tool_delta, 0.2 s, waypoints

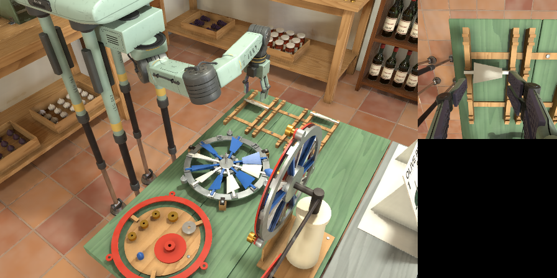R 145 825 1125, -1 100 -1, 80 0 -60, 69. Base. Camera 907, -3 69 72, 100 5 0

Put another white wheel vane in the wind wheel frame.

R502501506500501500500
